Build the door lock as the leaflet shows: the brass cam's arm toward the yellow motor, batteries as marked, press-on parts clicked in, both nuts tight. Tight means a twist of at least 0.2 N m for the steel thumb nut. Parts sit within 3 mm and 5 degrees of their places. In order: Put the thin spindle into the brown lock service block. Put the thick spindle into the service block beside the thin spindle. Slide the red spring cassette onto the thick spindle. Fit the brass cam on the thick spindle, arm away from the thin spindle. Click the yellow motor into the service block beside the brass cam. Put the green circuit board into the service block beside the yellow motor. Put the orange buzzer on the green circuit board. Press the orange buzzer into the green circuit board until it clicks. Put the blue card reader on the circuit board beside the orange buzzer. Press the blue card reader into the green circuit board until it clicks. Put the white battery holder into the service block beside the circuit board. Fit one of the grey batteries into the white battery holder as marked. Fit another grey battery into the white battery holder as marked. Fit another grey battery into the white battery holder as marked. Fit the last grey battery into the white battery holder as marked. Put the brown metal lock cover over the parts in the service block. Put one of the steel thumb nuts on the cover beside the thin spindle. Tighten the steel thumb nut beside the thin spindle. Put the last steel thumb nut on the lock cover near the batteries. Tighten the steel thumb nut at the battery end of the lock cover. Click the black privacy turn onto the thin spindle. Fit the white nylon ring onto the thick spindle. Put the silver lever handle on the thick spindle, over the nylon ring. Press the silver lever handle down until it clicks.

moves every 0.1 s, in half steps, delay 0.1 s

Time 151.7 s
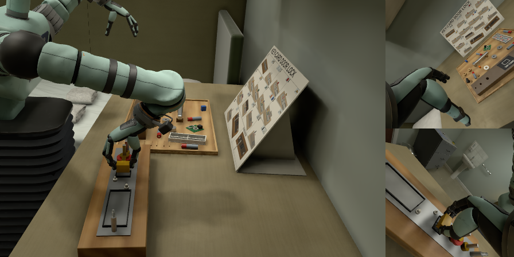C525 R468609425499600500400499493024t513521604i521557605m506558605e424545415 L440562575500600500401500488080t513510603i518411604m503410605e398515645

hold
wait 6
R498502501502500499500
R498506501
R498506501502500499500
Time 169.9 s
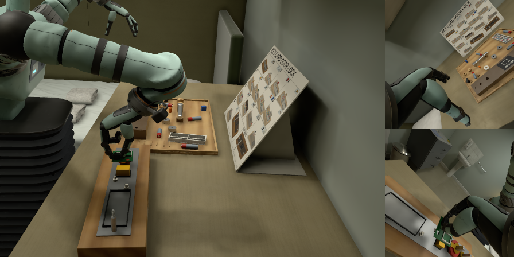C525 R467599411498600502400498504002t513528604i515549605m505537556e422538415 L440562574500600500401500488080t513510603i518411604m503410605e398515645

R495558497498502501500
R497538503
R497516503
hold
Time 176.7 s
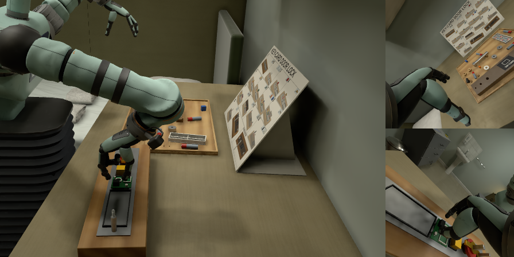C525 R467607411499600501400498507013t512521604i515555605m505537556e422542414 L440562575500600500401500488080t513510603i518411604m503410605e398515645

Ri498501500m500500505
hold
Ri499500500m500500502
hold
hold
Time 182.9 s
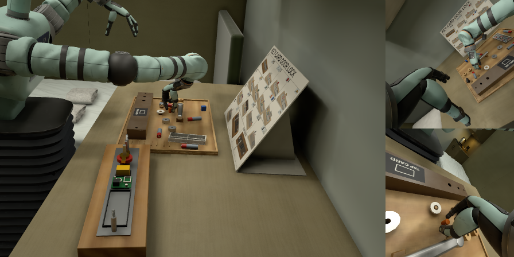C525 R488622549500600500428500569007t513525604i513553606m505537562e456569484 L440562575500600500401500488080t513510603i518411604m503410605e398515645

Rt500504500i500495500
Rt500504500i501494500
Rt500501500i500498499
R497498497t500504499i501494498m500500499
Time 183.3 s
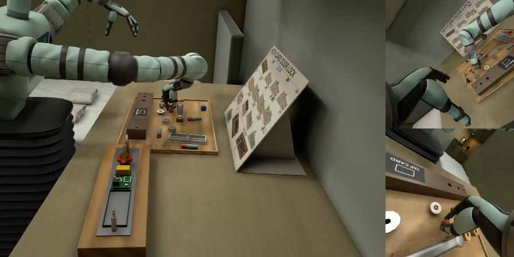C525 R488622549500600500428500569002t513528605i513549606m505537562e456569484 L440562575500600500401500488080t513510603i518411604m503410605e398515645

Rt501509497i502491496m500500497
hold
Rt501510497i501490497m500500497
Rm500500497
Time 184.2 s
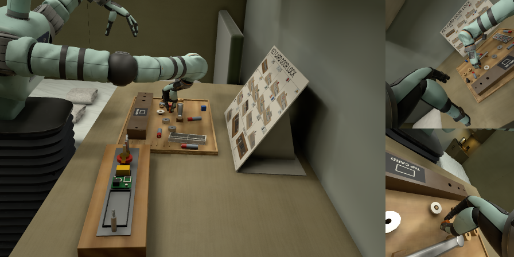C525 R488622549500600500428500569001t513529604i513547606m505537555e456569484 L440562575500600500401500488080t513510603i518411604m503410605e398515645

Rt502510497
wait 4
Rt501510497
hold
hold
hold
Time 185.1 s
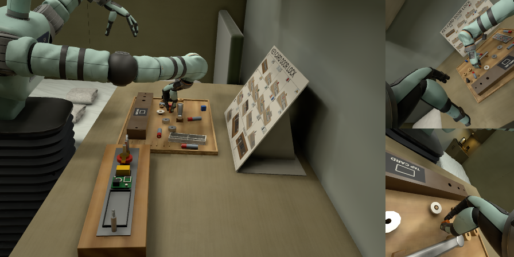C525 R488622549500600500428500569001t513529604i513547606m505537554e456569484 L440562575500600500401500488080t513510603i518411604m503410605e398515645

hold
R497482499
R497468499
R497464497
R497470497
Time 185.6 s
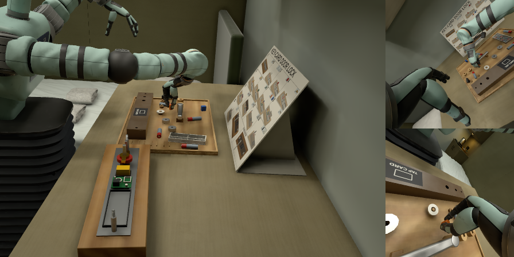C525 R488617549500600500428500569001t513529604i513547606m505537554e457566483 L440562575500600500401500488080t513510603i518411604m503410605e398515645

R497480499
hold
hold
hold
hold
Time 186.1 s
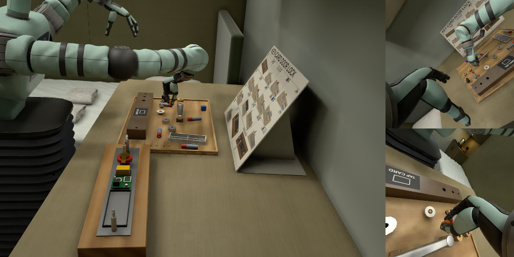C525 R488615549500600500428500569001t513529604i513547606m505537554e457565483 L440562575500600500401500488080t513510603i518411604m503410605e398515645

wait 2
R492490475
R489482449500496500500
R486474418502492499500
R482468394500490500500
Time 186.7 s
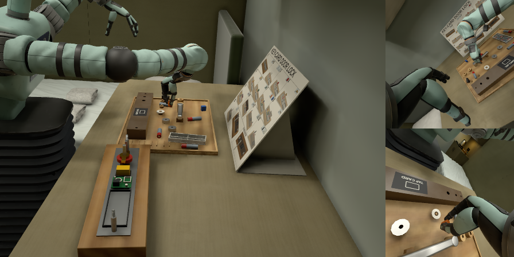C525 R486612538500600500426500567001t513529604i513547606m505537554e457563471 L440562575500600500401500488080t513510603i518411604m503410605e398515645

R479468380500488500500
R478472377499484503500
R478472377499482503500
R479472379499482503500
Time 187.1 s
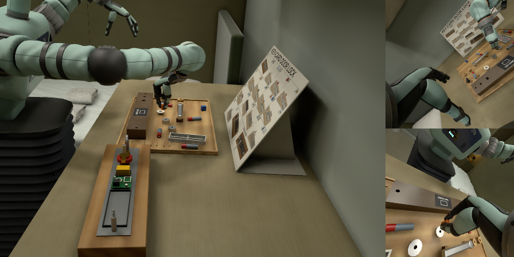C525 R482606512500600500419500558001t513529604i513547606m505537554e452557449 L440562575500600500401500488080t513510603i518411604m503410605e398515645

R478474377497482503500
R478472377497482503500
R480472376499482503500
R480474376499480503500
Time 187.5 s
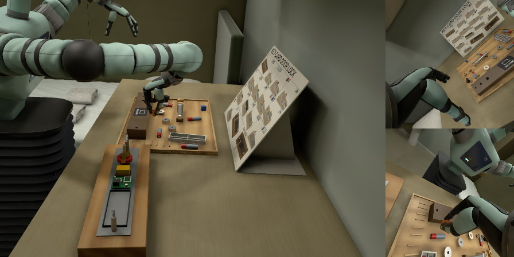C525 R478601485499600500412500547001t513529604i513547606m505537554e443550433 L440562575500600500401500488080t513510603i518411604m503410605e398515645

R478474377499480503500
R479472379498482501500
R479472379496482501500
R480474376497480503500
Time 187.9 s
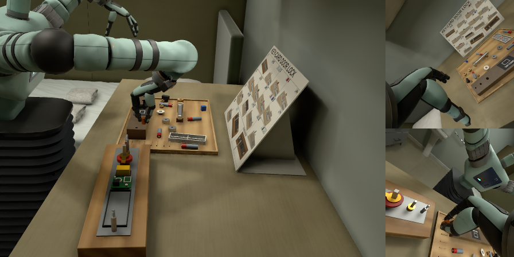C525 R473595457499600499406499534001t513529604i513547606m505537554e432543422 L440562575500600500401500488080t513510603i518411604m503410605e398515645

R481480378499482503500
R479492379498482501500
R481520384496484501500
R482544394496488501500
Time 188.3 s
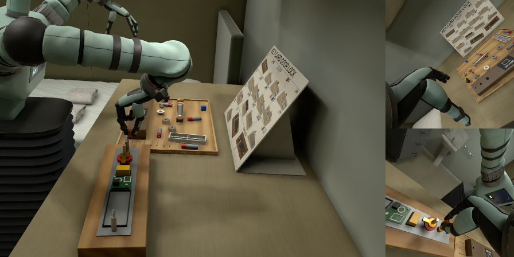C525 R469596431498600499403498522001t513529604i513547606m505537554e424539417 L440562575500600500401500488080t513510603i518411604m503410605e398515645

R486554412498492501500
R488552432498494501500
R491540454497496499500
R494522475
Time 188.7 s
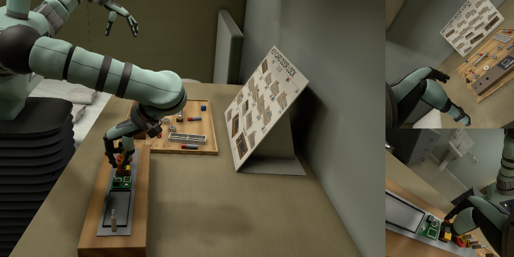C525 R467607415497600498402497518001t513529604i513547606m505537554e423543414 L440562574500600500401500488080t513510603i518411604m503410605e398515645

R495508491
hold
R498496501
hold
R499496503500498500500
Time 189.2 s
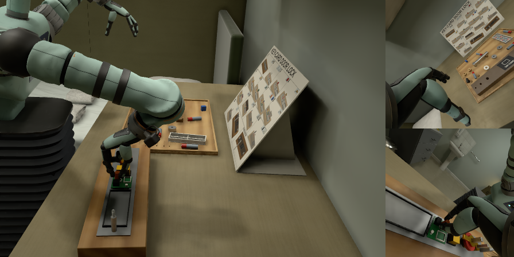C525 R467609414498600498402498518001t513529604i513547606m505537554e423544414 L440562575500600500401500488080t513510603i518411604m503410605e398515645

hold
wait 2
R496496501
hold
R499496503503502501500
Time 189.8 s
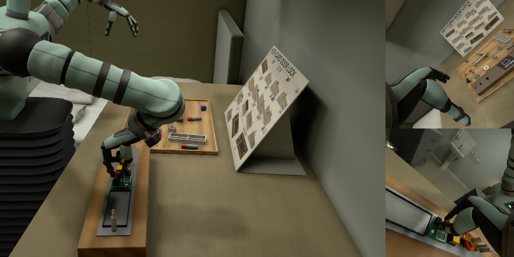C525 R467609414497600498401498517001t513529604i513547606m505537554e423544414 L440562575500600500401500488080t513510603i518411604m503410605e398515645

R501498502506502504500
R501498502505500503500
R498498501
R496500501
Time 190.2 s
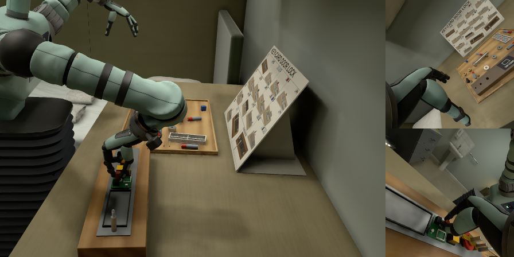C525 R467609414496600501402495517001t513529604i513547606m505537554e424544415 L440562575500600500401500488080t513510603i518411604m503410605e398515645

R496502501
R496502501
R498502501
hold
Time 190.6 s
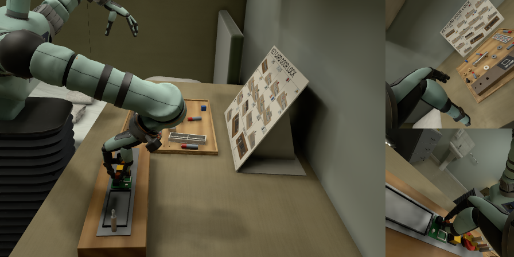C525 R467610414496600501402496517001t513529604i513547606m505537554e424545415 L440562575500600500401500488080t513510603i518411604m503410605e398515645

hold
R497498503
hold
hold
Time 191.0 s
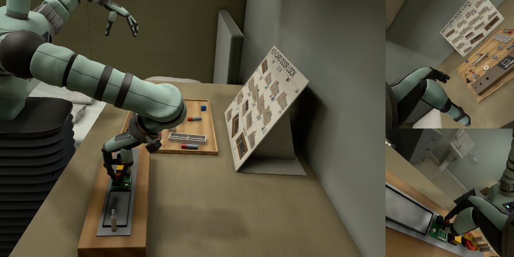C525 R467610414496600501402496517001t513529604i513547606m505537554e424545415 L440562575500600500401500488080t513510603i518411604m503410605e398515645

hold
R498498501
hold
hold
Rt501505498i501495498
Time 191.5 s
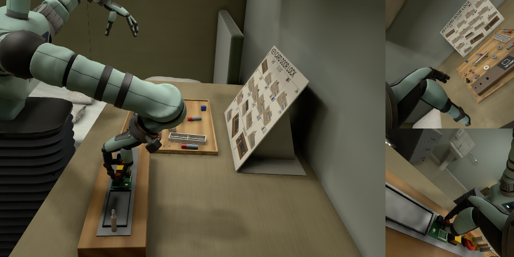C525 R467610414496600501402496517001t513529604i513547606m505537554e424545415 L440562575500600500401500488080t513510603i518411604m503410605e398515645

Rt500501500i500499500
Rt500499500i500501500
Rt500498500i500501500
Rt500498500i500502500
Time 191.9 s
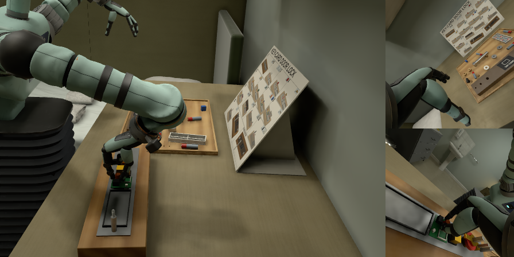C525 R467610414496600501402496517003t512527604i513549606m505537554e424545415 L440562575500600500401500488080t513510603i518411604m503410605e398515645

Rt500497500i499503500
Rt500495500i499506500m500500502
Rt500494500m500500504
Rt501496500m500500503
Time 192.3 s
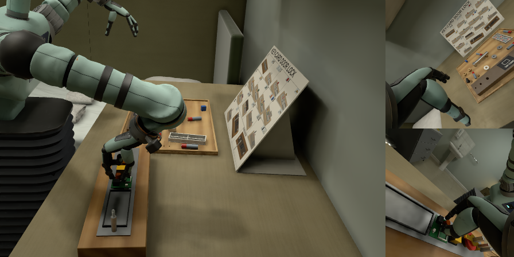C525 R467610414496600501402496517010t512523604i513554606m506537556e424545415 L440562575500600500401500488080t513510603i518411604m503410605e398515645

Rt500499500m500500506
R499490503
R499476503m500500504
R496470501t500502500
